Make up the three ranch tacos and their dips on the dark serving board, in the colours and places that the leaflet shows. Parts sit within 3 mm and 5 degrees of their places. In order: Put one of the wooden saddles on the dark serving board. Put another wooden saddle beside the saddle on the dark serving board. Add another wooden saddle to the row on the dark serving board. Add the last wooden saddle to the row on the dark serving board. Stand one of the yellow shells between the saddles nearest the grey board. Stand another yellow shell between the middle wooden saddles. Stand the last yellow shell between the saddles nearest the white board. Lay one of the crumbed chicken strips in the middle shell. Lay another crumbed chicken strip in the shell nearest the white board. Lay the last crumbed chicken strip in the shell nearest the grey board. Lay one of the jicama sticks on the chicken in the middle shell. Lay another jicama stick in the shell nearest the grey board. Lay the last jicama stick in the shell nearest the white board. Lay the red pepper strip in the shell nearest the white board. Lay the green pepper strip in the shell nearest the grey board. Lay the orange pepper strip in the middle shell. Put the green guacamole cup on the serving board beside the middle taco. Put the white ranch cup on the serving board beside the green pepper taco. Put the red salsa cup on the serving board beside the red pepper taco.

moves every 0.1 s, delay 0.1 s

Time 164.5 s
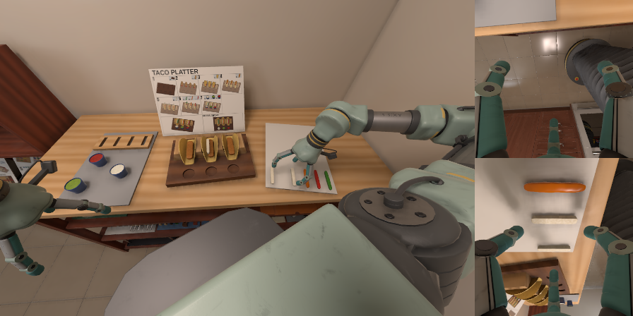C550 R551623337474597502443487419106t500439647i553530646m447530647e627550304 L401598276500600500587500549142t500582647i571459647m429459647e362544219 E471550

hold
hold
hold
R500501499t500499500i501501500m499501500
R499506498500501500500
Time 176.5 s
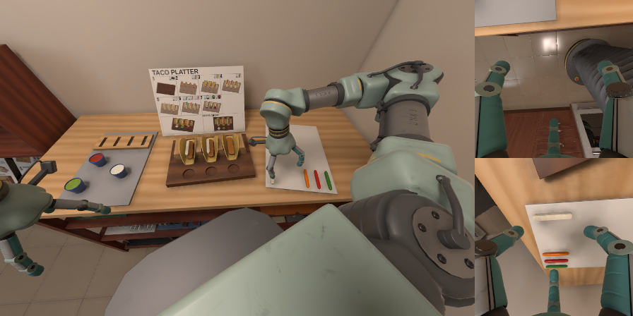C550 R542619338525597496561488579106t500439647i553530647m448531647e596546336 L401598276500600500587500549142t500582647i571459647m429459647e362544218 E471550

R503520498
R501514498501498500500
hold
R500502499
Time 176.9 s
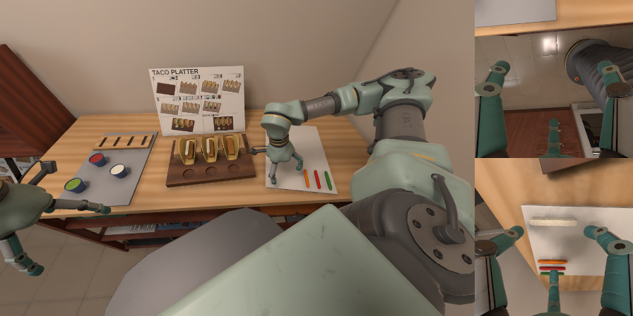C551 R544626337525597498555487582106t500439647i553530647m448531647e596549336 L401598276500600500587500549142t500582647i571459647m429459647e362544218 E471550

R501500499500500500500
hold
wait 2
R500500499t500499500i501501500m499500500
R500505499500501500500
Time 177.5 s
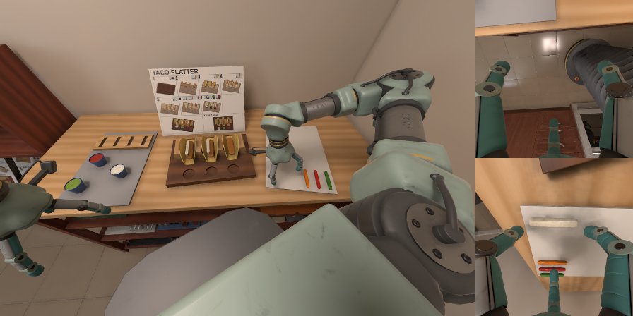C550 R544626338525597498555487582106t500439647i553530647m448531647e596549336 L401598276500600500587500549142t500582647i571459647m429459647e362544218 E471550

R500510499500502500500
R501513499
R501512499500501500500
R500509499500501500500
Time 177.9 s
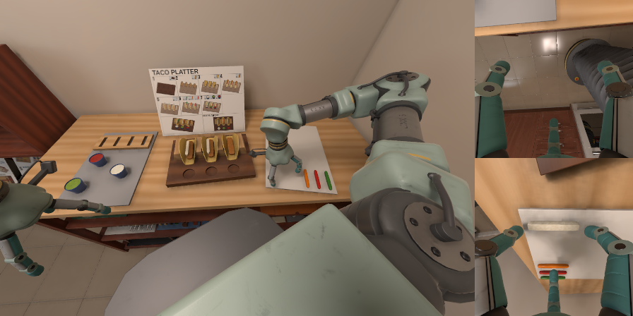C550 R544630337526597497557487581107t500438647i553531647m447531647e596551337 L401598276500600500587500549142t500582647i571459647m429459647e362544218 E471550

R500506499t500507500i495497500m505497500
Rt500513500i491494500m509495500
Ri490494500m510494500
Ri490494500m508495500
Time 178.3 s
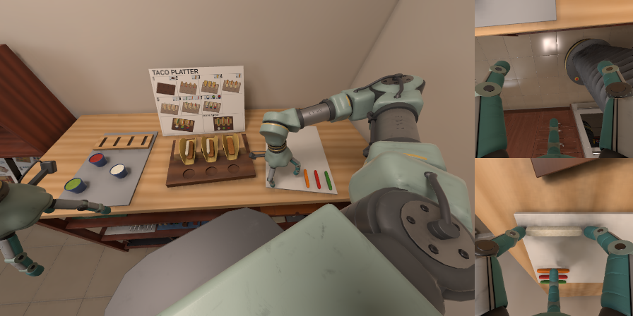C550 R544632338525597498557487581099t500445647i552530647m451528647e595553337 L401598276500600500587500549142t500582647i571459647m429459647e362544218 E471550

Rt500496500i497497500m501499500
Rt500496500i497496501
Rt500497500
Rt500503500i494495500m503499500
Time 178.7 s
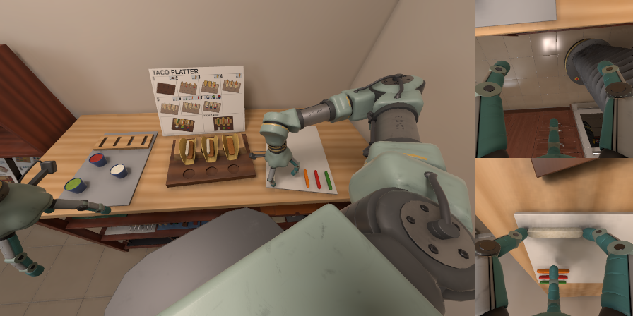C550 R544633338525597497557487581093t500445647i549530646m456525647e595553337 L401598276500600500587500549142t500582647i571459647m429459647e362544218 E471550

hold
Ri494495500
Rt500504500i494495500m502498500
Rt500505500m502499499
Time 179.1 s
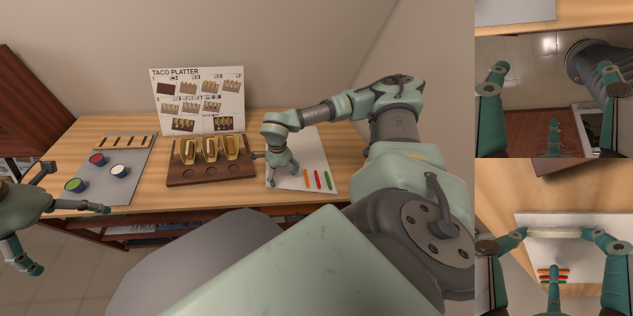C550 R544633338525597497557487581090t500445647i547529646m459524647e595553337 L401598276500600500587500549142t500582647i571459647m429459647e362544218 E471550

R501498499
R501493499
R500485500t500503500i496495500m499500500
R498475501500499500500
R494466504500497500500
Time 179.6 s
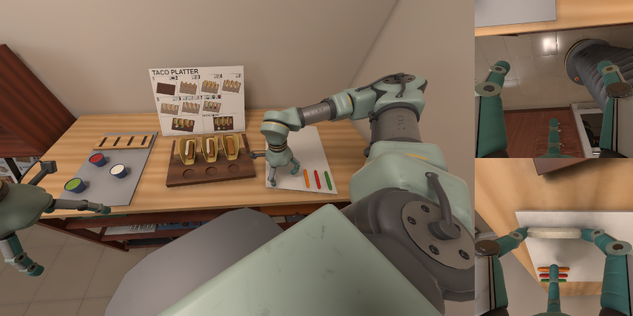C551 R544631337525597497557487581088t500446647i546529647m461523646e596552337 L401598276500600500587500549142t500582647i571459647m429459647e362544218 E471550

R486457510500496500500
R476455518500494500500
R466461526500494499500
R458472532500493499500
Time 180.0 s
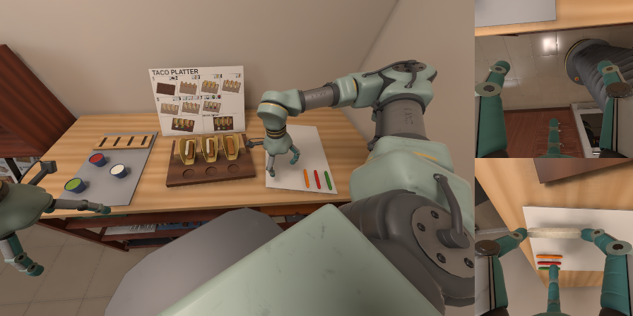C550 R539617341525597498553488584088t500446647i547529647m460523646e593544338 L401598276500600500587500549142t500582647i571459647m429459647e362544218 E471550

R453483535500493499500
R451490537500493500500
R451495537500493500500
R452498537500494501500
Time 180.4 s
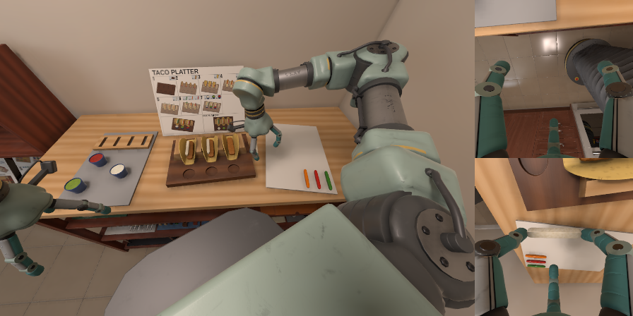C551 R523609354527596500546487588088t500446647i547529647m460523646e576538345 L402598276500600500587500549142t500582647i571459647m429459647e362544218 E471550

R452499537501494501500
R456501534501494501500
R463506528501495500500
R474512520501496500500i497494500
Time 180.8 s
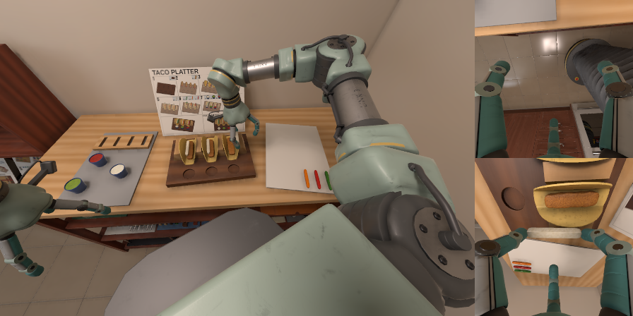C551 R505609368526597502539488591088t500446647i547529647m460523646e557537349 L402598276500600500587500549142t500582647i571459647m429459647e362543218 E471550

R487516511
R496518504
R501516500
R502512499
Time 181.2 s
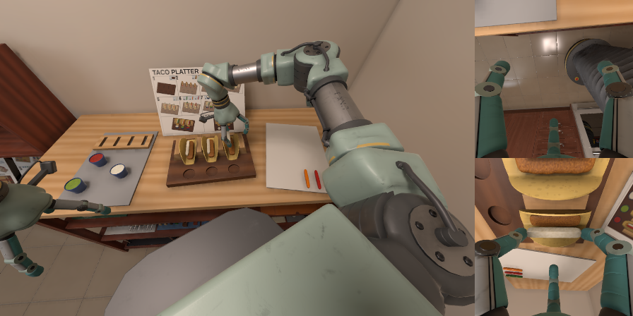C551 R498615373526596503536488593088t500445647i547528647m460523646e548541350 L402598276500600500587500549142t500582647i571459647m429459647e362543218 E471550

R501506499
R501502499
hold
hold
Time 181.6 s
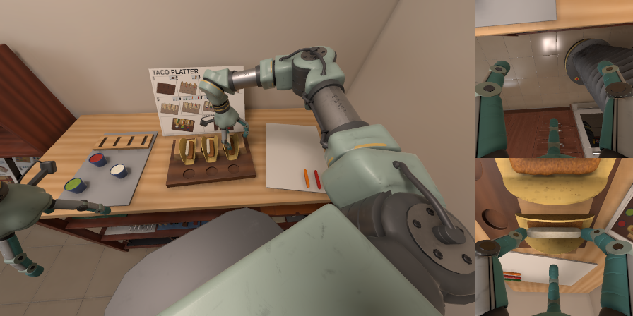C551 R498618373526596503536487593088t500445647i547528647m460523646e548543350 L402598276500600500587500549142t500582647i571459647m429459647e362543218 E471550

hold
R501500499i496497500
R502504500m499501500
R502507501t500503500
R503510501500500501500
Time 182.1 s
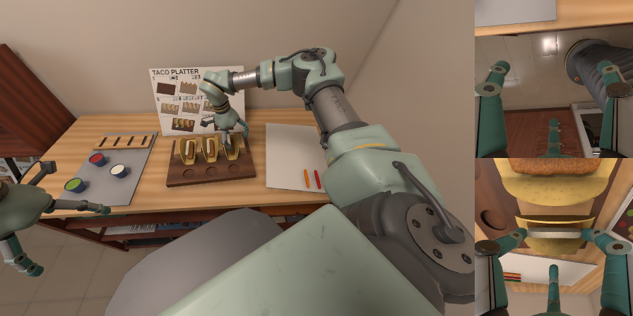C551 R498619373526596503536487593088t500445647i547529647m460523646e548543350 L402598276500600500587500549142t500582647i571459647m429459647e362543218 E471550

R502510500
R502508499
R501505499t500502500i498498500
R501502499t500501500i500499500
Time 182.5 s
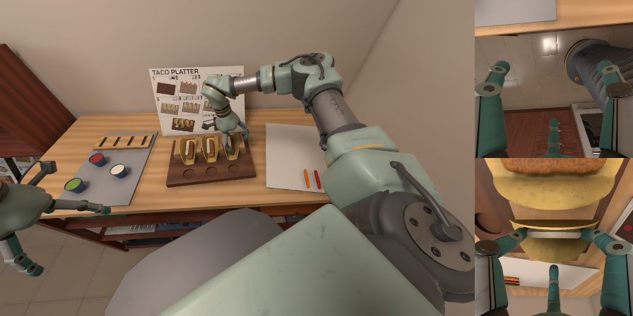C551 R499623374525597503536488593089t500445647i547529647m459524646e548546350 L402598276500600500587500549142t500582647i571459647m429459647e362543218 E471550

Rt500499500i501500500m499501500
Rt500497500i502501500m497501500
Rt500496500i503502500m496502500
Rt500494500i505503500m492504500
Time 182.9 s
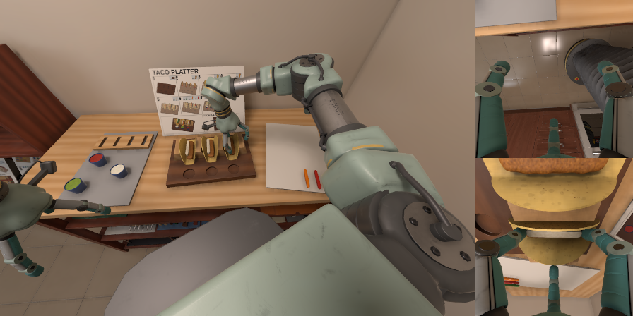C551 R499624374525597503536488593093t500443647i548530647m458524646e548546350 L402598276500600500587500549142t500582647i571459647m429459647e362543218 E471550

Rt500497500i504501500m491505500
Rt500499500i502499500
hold
hold
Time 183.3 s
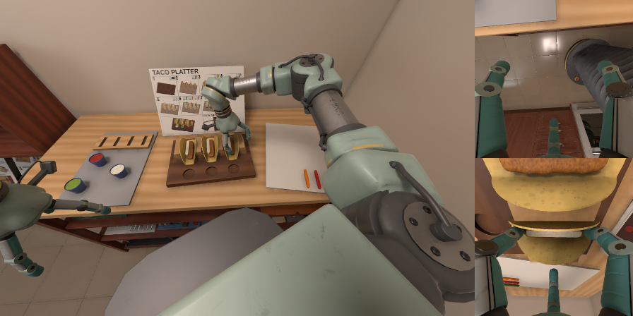C551 R499624374525597503536488593104t500439647i552531647m449529646e548546350 L402598276500600500587500549142t500582647i571459647m429459647e362543218 E471550

Rm499501500
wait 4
R501493499
R501486499t500498500i502501500m498501500
R511476499t500497500
R524470498500501501500m498501500
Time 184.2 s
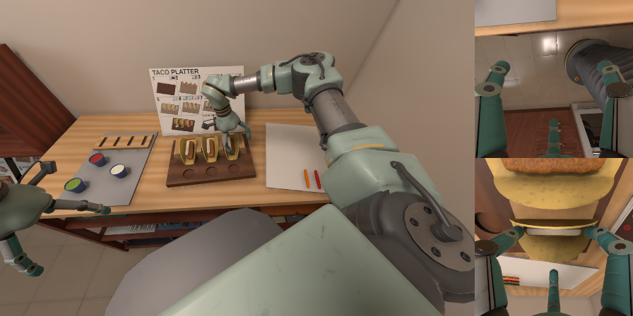C551 R499622374525597503536488593105t500439647i553530647m448530646e549545350 L402598276500600500587500549142t500582647i571459647m429459647e362543218 E471550

R541473497500503502500
R554483496500504503500
R562492493499504503500
R564497491499504504500
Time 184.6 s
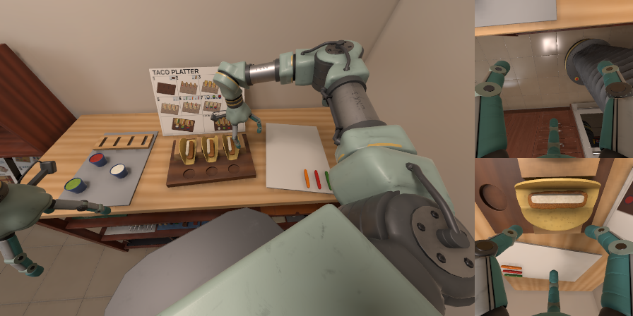C551 R511613373523597503538488592109t500437647i554531647m446531646e563539348 L402598276500600500587500549142t500582647i571459647m429459647e362544218 E471550

R563498487500504504500
R562499483500504503500
R560499478500504503500
R558499474499504503500
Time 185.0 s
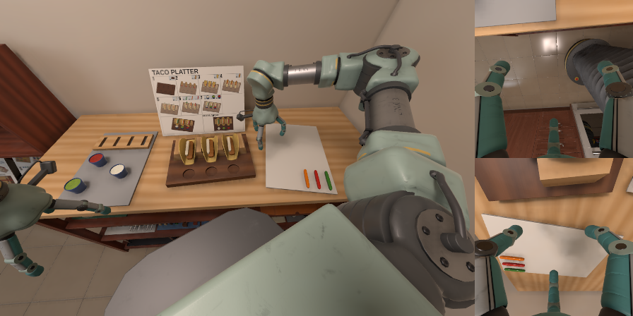C551 R531613370519598502543490590109t500437647i554531647m446531646e587540340 L402598276500600500587500549142t500582647i571459647m429459647e362544218 E471550

R556499470499505503500
R555499468500505503500
R553500465500504503500
R552502463500504503500
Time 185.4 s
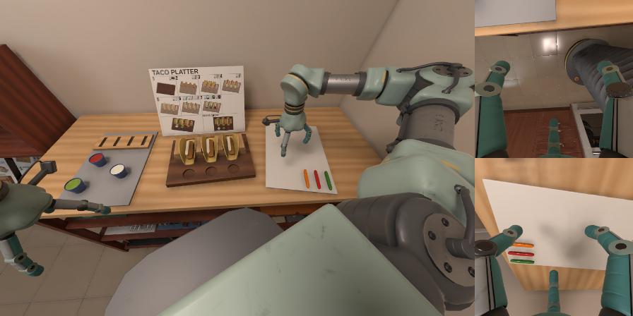C551 R555613359514599500549493587109t500437647i554531647m446531646e609545326 L401598276500600500587500549142t500582647i571459647m429459647e362544218 E471550

R550504461500504503500
R549507460500504503500
R547511461500504503500
R545516461500504503500
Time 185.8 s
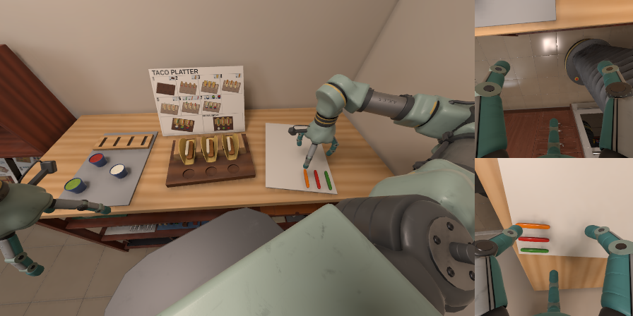C550 R573614346509600500553495584109t500437647i554531647m446531646e626556305 L401598276500600500587500549142t500582647i571459647m429459647e361544218 E471550

R536522468500504502500
R526526476500503502500
R514524487
R506518494
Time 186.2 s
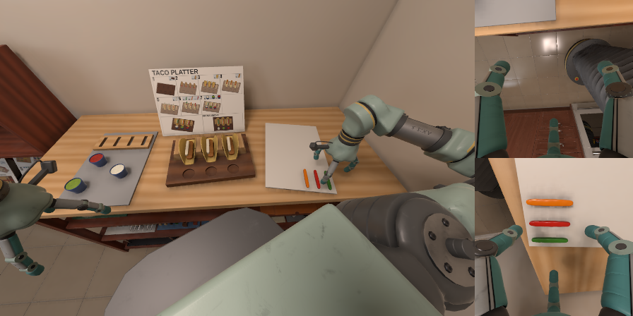C550 R586621335506600500557497582109t500437647i554531647m446531646e634564285 L401598276500600500587500549142t500582647i571459647m429459647e361544219 E471550

R501510498
R500504499
hold
hold
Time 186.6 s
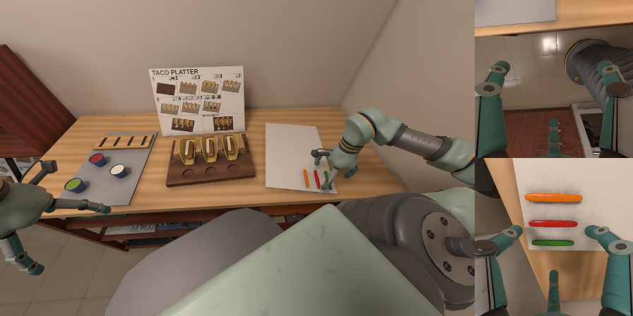C550 R589628333505600500558497582109t500437647i554531647m446531646e635565282 L401598276500600500587500549142t500582647i571459647m429459647e361544219 E471550

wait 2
R500501499t500499500i501501500m499501500
R499506498500501500500
R499510498499502500500
R499513498
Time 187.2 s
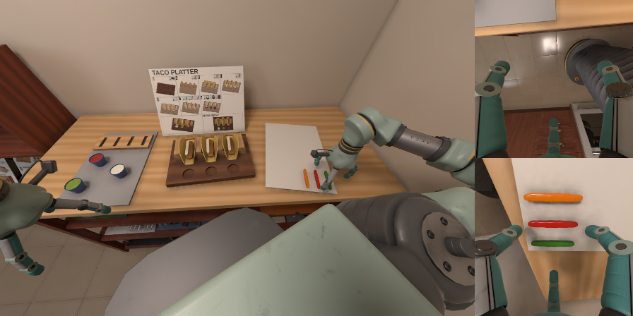C550 R589629333505600500558497581111t500436647i555532647m446532646e635565282 L401598276500600500587500549142t500582647i571459647m429459647e361544219 E471550

R499512498
R499510499
R500506499t500508500i494497500m506496500
R500502499t500513500i490494500m511494500
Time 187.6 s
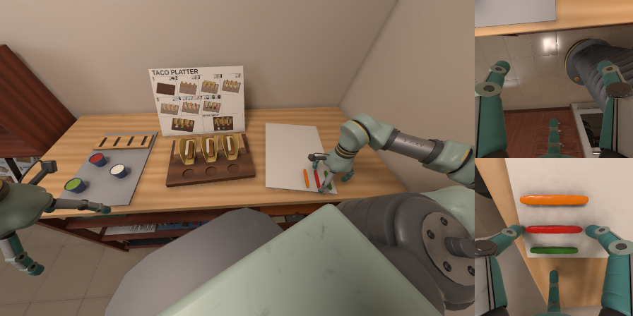C550 R588634333505600499559498581111t500436647i555532647m445532646e634565283 L401598276500600500587500549142t500582647i571459647m429459647e361544219 E471550

Ri490494500m511494500
Ri489493500m505497500
R501500498500500499500t500494499i499499500
Rt500498500i495496501m503498500
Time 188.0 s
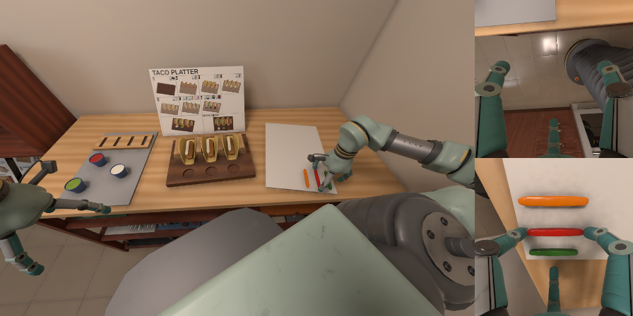C550 R588634333505600499559498581095t500445647i551531646m456526646e634565283 L401598276500600500587500549142t500582647i571459647m429459647e362544219 E471550

hold
R500500498t500504500i493495500m506497500
Rt500504500i492495500m505497500
Rt500504500
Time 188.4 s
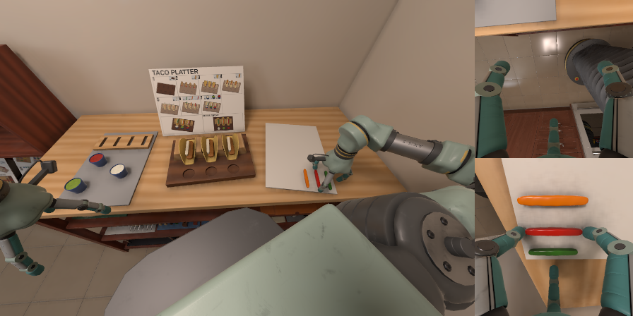C550 R588634333505600500559497581094t500442647i550530646m459524646e634565283 L401598276500600500587500549142t500582647i571459647m429459647e362544219 E471550

Rt500505500i492495500m503498500
Ri492494500
R501498498
R501493498
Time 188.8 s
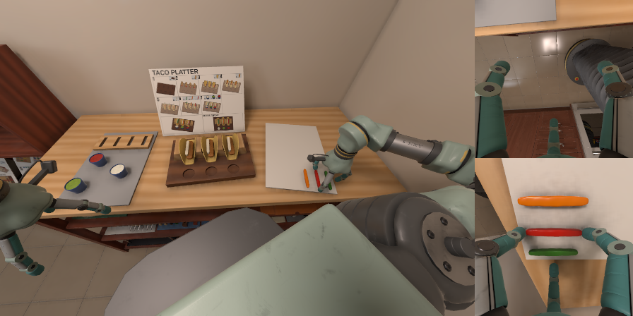C550 R588634333505600500559497581089t500443647i549529646m463522647e634565283 L401598276500600500587500549142t500582647i571459647m429459647e362544219 E471550

R500486499i494495500
R497475500
R490467504500499500500i496494500
R479460510500497500500
